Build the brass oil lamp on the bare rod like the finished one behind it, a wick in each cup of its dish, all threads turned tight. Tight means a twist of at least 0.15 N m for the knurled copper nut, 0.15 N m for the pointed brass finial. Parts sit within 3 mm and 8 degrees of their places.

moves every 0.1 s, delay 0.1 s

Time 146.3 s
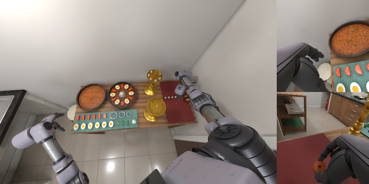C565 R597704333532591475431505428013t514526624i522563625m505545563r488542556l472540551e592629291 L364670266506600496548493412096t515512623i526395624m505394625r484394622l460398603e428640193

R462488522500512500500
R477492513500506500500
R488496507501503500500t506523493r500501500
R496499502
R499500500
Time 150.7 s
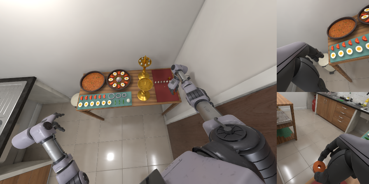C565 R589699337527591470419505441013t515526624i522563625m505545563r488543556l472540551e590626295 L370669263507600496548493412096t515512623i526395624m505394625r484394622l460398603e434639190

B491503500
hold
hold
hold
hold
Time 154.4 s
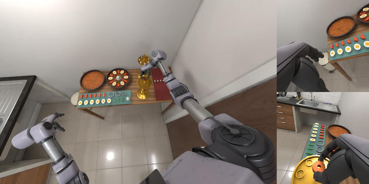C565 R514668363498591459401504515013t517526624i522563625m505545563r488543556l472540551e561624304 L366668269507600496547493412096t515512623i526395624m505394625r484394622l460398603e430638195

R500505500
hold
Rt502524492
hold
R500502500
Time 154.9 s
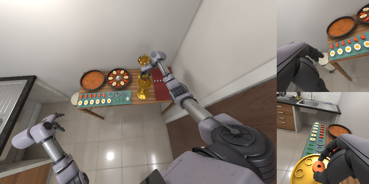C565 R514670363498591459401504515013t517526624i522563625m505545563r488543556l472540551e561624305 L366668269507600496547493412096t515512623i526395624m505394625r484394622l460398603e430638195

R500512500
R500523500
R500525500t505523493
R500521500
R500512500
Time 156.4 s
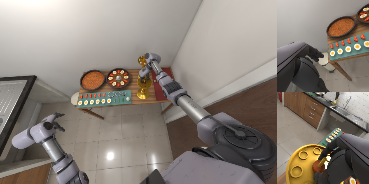C565 R513681363508598484409500458017t515524624i522566626m505545563r488543556l472540551e549618308 L366668269506600496547493412096t515512623i526395624m505394625r484394622l460398603e430638195

R502499498510457511500t500498500
R501499499505473507500i500500499
hold
R501501499500498500500
hold
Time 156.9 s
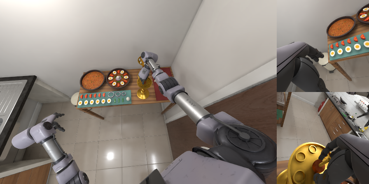C565 R514681362499600498441498420019t515522624i522569625m505545563r488543556l472540551e542611311 L366668269507600496547493412096t515512623i526395624m505394625r484394622l460398603e430638195

Ri500499500
Rt500502500i500501500m500499511r501497510l501498509
Rt500506500
hold
Rt500505500i500501500m500500503l500500502
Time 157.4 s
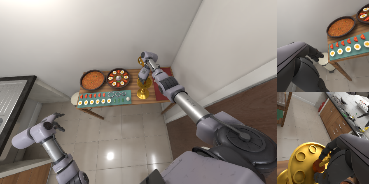C565 R514681363499600498441498420015t515527624i523570625m505544573r489540565l473538559e542611311 L366668269507600496547493412096t515512623i526395624m505394625r484394622l460398603e430638195

Rt500505500
Rt500503499i500498500
Rt500510497i499490498m500500498r500500498l500500498
Rt501515495i499485496m500500497r500500497
R500500500500502500500t501509498i499492498m500500497l500500497
R500500501500513500500m500500497r500500497
R500500501500526500500t502509498m500500497r500500497l500500498
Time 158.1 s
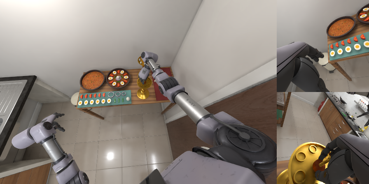C565 R514681363499600498434498425011t515529624i522568625m505544571r489540563l473538557e545615310 L366668269507600496547493412096t515512623i526395624m505394625r484394622l460398603e430638195

R501500501501539500500t501510497i499491497m500500497l500500498
R501500501501549500500t502513496i499488497m500500497r500500497l500500498
R501500500500552501500t502514496i499485496m500500497l500500498
R501500501500555502500t502515495i499484495m500500497r500501497l500501498
R501500501501556501500t503516495m500500497l500501498
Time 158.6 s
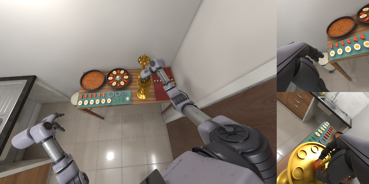C565 R515681363499600499400499503011t515530624i522568625m505544566r489540558l473538554e568636291 L366668269507600496547493412096t515512623i526395624m505394625r484394622l460398603e430638195

R501500500501556500500t502516495m500500497r500501498l500501498
R500500500501555500500i499485496m500501498r500501499l500501498
R500500501501555500500
R500499501501557500500
R501499501501556499500t504517495i499486496r500501499l500501499
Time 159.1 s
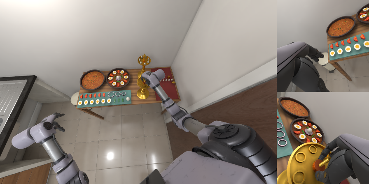C565 R515681362498600500444499583012t514529624i522566625m505544563r488542556l472539551e567646273 L366668269507600496547493412096t515512623i526395624m505394625r484394622l460398603e430638195

R501500501501555499500
R500500500501556498500
R500500500500555498500
R499500501500556498500
R499500501500556498500
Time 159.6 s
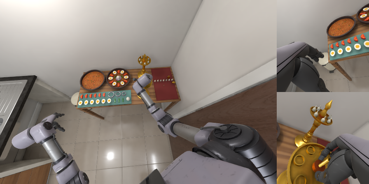C565 R515681361499600502542499591012t514528624i522566625m505545563r488543556l472540551e544646265 L366668269506600496547493412096t515512623i526395624m505394625r484394622l460398603e430638195

R499500501499556498500
R499499501499557498500
R499499501499556499500
R499500501499553499500
R499499501499551499500t506519494i499488496
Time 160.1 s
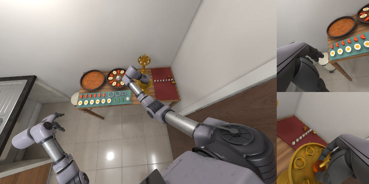C565 R514681361501600501600499510012t512528624i522565625m505545563r488543556l472540551e526631283 L366668269506600496547493412096t515512623i526395624m505394625r484394622l460398603e430638195

R500499500499537499500
R501499500498517499500
hold
R502499500499500500500t507517495i499486495
R502499500
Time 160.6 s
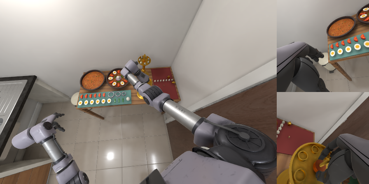C565 R514681361502600500594498467011t513529624i522567625m505545563r488543556l472540551e520614298 L366668269507600496547493412096t515512623i526395624m505394625r484394622l460398603e430638195

hold
R500500500500500500500
hold
hold
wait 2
R502499501499494499500t503510498i499492498
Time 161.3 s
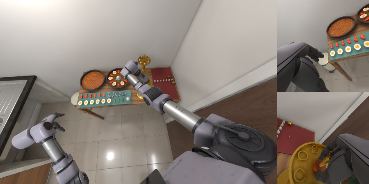C565 R514681361501600501594499467012t514529624i522567624m505545563r488543556l472540551e521615297 L366668269507600496547493412096t515512623i526395624m505394625r484394622l460398603e430638195

R502499501498485499500t500501500i500499500
R502499501499467499500t500499500i500501500
R503499501500450500500
R503500499500443500500
R503500500500442499500
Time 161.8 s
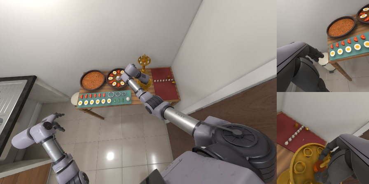C565 R514681362501600501599499512015t514527624i522568625m505545563r488543556l472540551e525629285 L366668269507600496547493412096t515512623i526395624m505394625r484394622l460398603e430638195

R503500500500441498500i500499500
R503500500500441498500t500503499
R503500501500441499500t499504499i500498500
R502500502500442500500
R501500503500441500500t499505499
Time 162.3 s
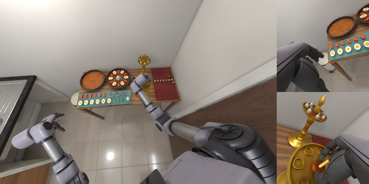C565 R515681362500600501536499593015t515526624i522567625m505545563r488543556l472540551e542645266 L366668269507600496547493412096t515512623i526395624m505394625r484394622l460398603e430638195

R501500503501440500500i500498500
R500499503501441500500
R500499503500440500500t499506499
R499500503500441500500
R499500502500441501500i500497499
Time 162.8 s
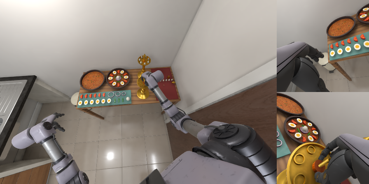C565 R515681363499600501434498575014t514526624i522567625m505545563r488543556l472540551e566646273 L366668269507600496547493412096t515512623i526395624m505394625r484394622l460398603e430638195

R499499502499440501500t500506499
R499499502499441500500
R499499502500440501500
R498499501499444501500i499495499
R498499500499455500500
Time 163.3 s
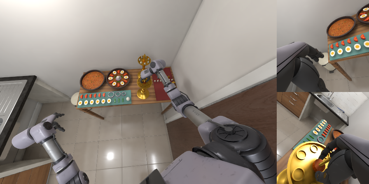C565 R514681363498600500405498467013t514529624i522569625m505545563r488543556l472540551e558628300 L366668269506600496547493412096t515512623i526395624m505394625r484394622l460398603e430638195

R499499499499466500500i499493498
R500499498499472500500
R500499499500473500500i499493498
R501499499500480499500t502503499i499492498
R501499499500491499500
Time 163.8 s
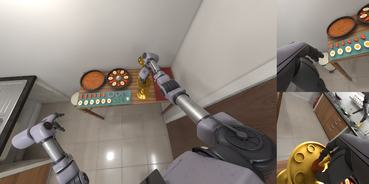C565 R513681363498600498440498420012t513529624i522568625m505545563r488543556l472540551e542610312 L366668269506600496547494412096t515512623i526395624m505394625r484394622l460398603e430638195

hold
Ri499492498
Rt503504499i499492498
Rt503505499i500495499m500499510r500497510l501497508
Rt503512498i499490498m500499508r500498507l501498506
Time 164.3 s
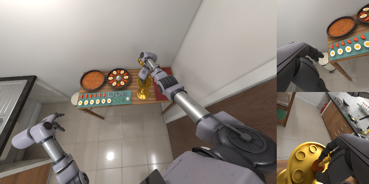C565 R513681363499600498444498417013t513528623i522567625m505544565r488542557l472539552e541609312 L366668269506600496547493412096t515512623i526395624m505394625r484394622l460398603e430638195

Rt503518495i499485495m500500503r500499503l500499503
Rt503517495i499484495m500500497r500500497l500501498
R501500501500506500500t504517495i499483494r500500497
R502500501500516500500m500500497r500501497l500501498
R502500501500526500500m500500497l500501498
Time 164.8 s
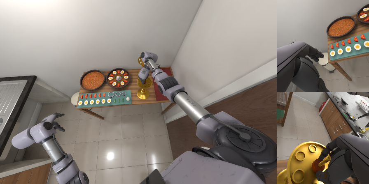C565 R513681363499600499436498423010t512530623i522567625m505543567r488541559l473539554e544614310 L366668269507600496547493412096t515512623i526395624m505394625r484394622l460398603e430638195

R502500501500537500500i499483495m500500497r500501498l500501498
R503500501500545500500
R503500500500552501500t504515496m500501498r500501498l500501498
R502500499500554501500
R502500498500556501500
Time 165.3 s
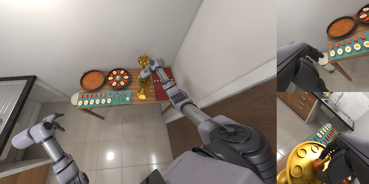C565 R514681363499600500400499496010t513531623i522567625m505544563r488542556l472540551e567635292 L366668269507600496547493412096t515512623i526395624m505394625r484394622l460398603e430638195

R501500498500558501500
R501500498501558501500
R500500498501556501500
R500500498501557501500
R500500498501558501500
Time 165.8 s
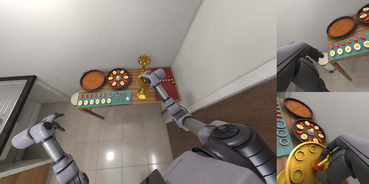C565 R515681363499600501439499579011t512529624i522566625m505545563r488543556l472540551e567645274 L366668269507600496547493412096t515512623i526395624m505394625r484394622l460398603e430638195

R499500498501557500500t505518495
R499500499501557500500
R498500499501558500500
R498500499501557500500
R497500500501557499500
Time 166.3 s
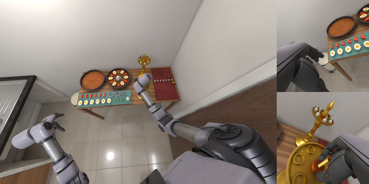C565 R515681362500600501547499588011t511528624i522564625m505545563r488543556l472540551e540644267 L366668269506600496547493412096t515512623i526395624m505394625r484394622l460398603e430638195

R497500500501558499500
R497500501501557500500
R498500501501557500500
R498499502501555500500t509518495
R498499502500551500500
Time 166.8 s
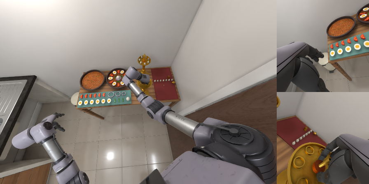C565 R514681361502600500599498513011t510529624i522565625m505545563r488543556l472540551e526631283 L366668269506600496547493412096t515512623i526395624m505394625r484394622l460398603e430638195

R499499502500540500500
R500499502500522500500
hold
hold
hold
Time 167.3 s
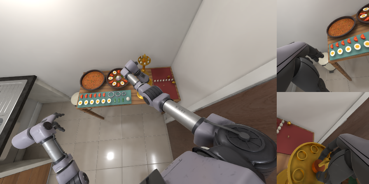C565 R514681361502600499595497468011t512529624i522566625m505545563r488543556l472540551e520614298 L366668269507600496547493412096t515512623i526395624m505394625r484394622l460398603e430638195

R501500502501495500500t504510498i499491498
R502500502501486500500t500501500i500499500
R502500502501469501500t500499500i500501500
R502500502501452501500
R502501500501444500500t501500500
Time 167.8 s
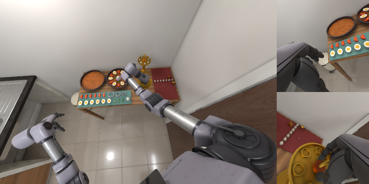C565 R514681361502600500599498513014t511526624i522567625m505545563r488543556l472540551e525628286 L366668269507600496547493412096t515512623i526395624m505394625r484394622l460398603e430638195

R503501500501443500500t500500499i500501500
R503500500501442501500t500499500i500502500
R503500501501441501500
R502500501501442501500i500500499
R501499502501443501500i500498500
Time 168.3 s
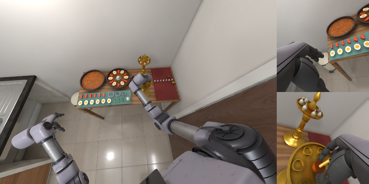C565 R515682362501600500535499594017t511525624i522569625m505545563r488543556l472540551e542645266 L366668269507600496547493412096t515512623i526395624m505394625r484394622l460398603e430638195

R501498502501443501500
R500498502501442502500m500500501
R499498501501441502500t501499500m500499502r500499502l500499502
R499498501500442502500
R498499501499442502500
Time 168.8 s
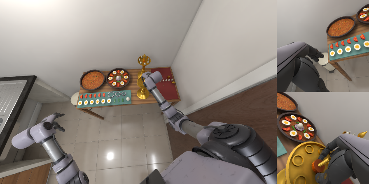C565 R515682363501600502442499582016t512525624i522568626m505544564r488542557l472540551e561647269 L366668269507600496547493412096t515512623i526395624m505394625r484394622l460398603e430638195

R498498500499442502500m500500501
R498498499499442502500
R498499499499442502500
R498499500499442502500i500499499
R498498499499443501500i500498499
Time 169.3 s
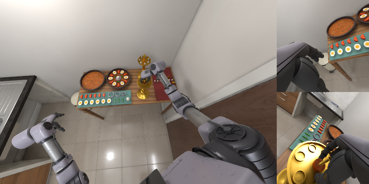C565 R514682363499600500403499477017t513524624i522569626m505544565r488542558l472539553e563632296 L366668269506600496547493412096t515512623i526395624m505394625r484394622l460398603e430638195

R498498498499454501500
R499499498499466500500i500497499
R500500499500472499500
R499499500500474500500i500497500
R499499500500482500500
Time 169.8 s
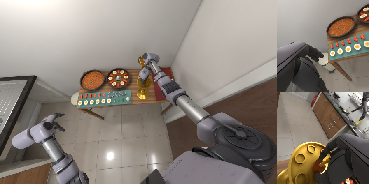C565 R514681363498600499435498424017t513524624i522568625m505544565r488542558l472539553e547617308 L366668269506600496547493412096t515512623i526395624m505394625r484394622l460398603e430638195

R500499499500492499500
hold
hold
Rt502501500i500499500m500500505r500499505l500499504
Rt502505500i500501500m500500509r500498508l501498507
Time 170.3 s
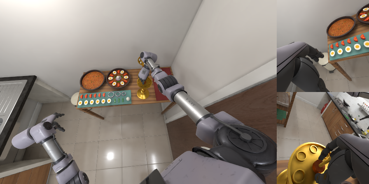C565 R514681362499600498444498417017t513524624i522568625m505544566r488541559l473539553e541609312 L366668269507600496547493412096t515512623i526395624m505394625r484394622l460398603e430638195

Rt502506500
Rr500500504
Rt501506498i499492498m500500501
Rt502516495i499481495m500500497r500501498l500500498
Rt503526491i498473490r500500497
R500500501500508500500t504526491m500500497r500500497l500500497
R500500502500519500500t504518495i499483495m500500497r500500497l500500498
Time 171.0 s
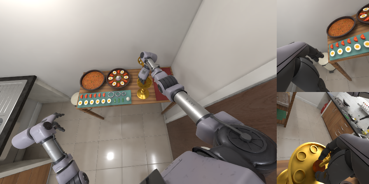C565 R514681362499600498443498418011t513529624i522566625m505544571r489540563l473537558e542612311 L366668269507600496547493412096t515512623i526395624m505394625r484394622l460398603e430638195

R501500501500530500500t504516495m500500497r500500497l500500498
R502500501500540500500t505519494i499481493m500500497l500500498
R502500501500544501500t504522492i498477491m500500497r500500497l500500498
R501500500500535501500t505524491i498475490m500500497l500500498
R501500500501524501500t506526490i498474489m500500497r500501497l500501498
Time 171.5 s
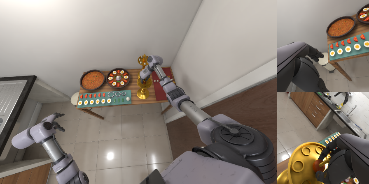C565 R514681363499600499405498468011t512529624i522566625m505544567r489540559l473537554e562631297 L366668269507600496547493412096t515512623i526395624m505394625r484394622l460398603e430638195

R500500501501520501500m500500497l500501498
R500500501500519501500r500501498
R501500501500518500500
R501500501500522500500t507521493i498478492m500501499r500501499l500501499
R501500500500536499500t506513497i499486496m500501499r500501499
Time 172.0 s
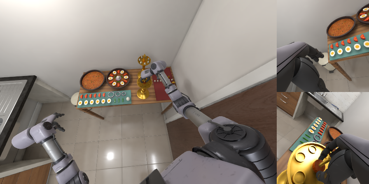C565 R514681363498600499400498501011t512529624i522566625m505544564r488542556l473538552e568636291 L366668269507600496547493412096t515512623i526395624m505394625r484394622l460398603e430638195

R501501500500549499500t505510498i499489497r500501499l500501499
R501501499501555500500t504512497i499487496l500501499
R501501499501556500500t503516495i498485495
R501501498501557500500t503520494i499482494
R500501499500556499500t503522493i498480493
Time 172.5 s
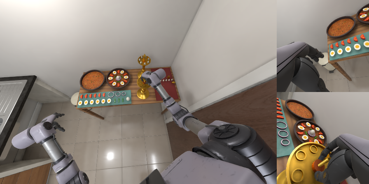C565 R515681363498600501437498577013t515528624i522566625m505545563r488543555l472540551e566646272 L366668269507600496547493412096t515512623i526395624m505394625r484394622l460398603e430638195

R500501499500557499500t504525491i498478491
R500500499500556499500t505527490i498476490
R499500499500557499500
R499500499500557498500
R498500499500557498500t507527490
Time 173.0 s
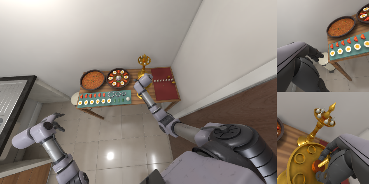C565 R515681362499600502535499594012t512528624i522565625m505545563r488543555l472540551e543646265 L366668269506600496547493412096t515512623i526395624m505394625r484394622l460398603e430638195

R498500500499557499500
R498500500499557499500
R499500501499555499500
R499500501499553499500t510527490
R499500501498549500500
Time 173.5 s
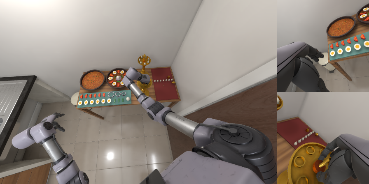C565 R514682361501600502600499507011t510529623i522565625m505545563r488543555l472540551e524626289 L366668269506600496547493412096t515512623i526395624m505394625r484394622l460398603e430638195

R500499500498535500500
hold
R501499499499503500500
hold
R501500500
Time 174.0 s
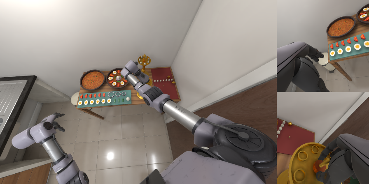C565 R514681361502600501595498467011t512529624i522565625m505545563r488543555l472540551e521615297 L366668269507600496547493412096t515512623i526395624m505394625r484394622l460398603e430638195

hold
Rt508524491i498478491
R501500500499496500500t504511497i499490497
R501500500499490500500t500499500i500500501
R501500500499474500500i500501500
